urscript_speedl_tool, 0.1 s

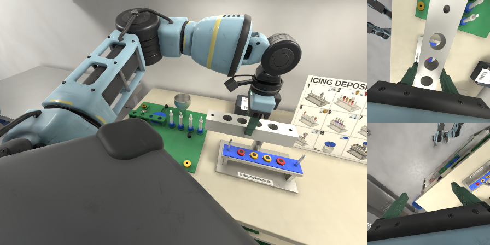R 424 104 -126, 0 100 0, -67 0 75, 110. L 201 316 333, -1 100 0, 29 0 96, 52. Base. Head 48 43. Camera 1408, 0 68 74, 100 0 0

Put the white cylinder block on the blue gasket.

speedl(in_tool([0.000, 0.000, 0.000, 0.00, 0.00, 0.00]), a=5) # right
rq_move(0) # right
speedl(in_tool([-0.199, -0.015, 0.039, 0.00, 0.00, 0.00]), a=5) # left
rq_move(163) # left
set_base([0.000, 0.000, 0.00])
set_head([0.00, 0.00])
